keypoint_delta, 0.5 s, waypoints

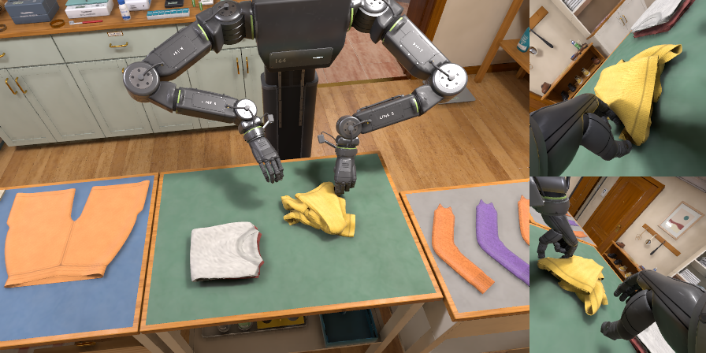R -3 794 674, 17 94 -30, 46 -34 -82, 44, tips 13 11 104, 18 67 105, 3 68 105, -10 68 102, -24 70 91. L 196 874 673, 0 100 0, 12 0 99, 17, tips 12 -19 104, 13 -60 105, 5 -37 63, -8 -34 56, -17 -33 50. Base. Camera 1695, -3 77 64, 100 4 0

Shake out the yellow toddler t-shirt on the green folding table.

Rt500500500i500500500m500500500r500500500 L500508500500500504499500495t500500500i500500500m500500500r500500500l499500500 B500500500
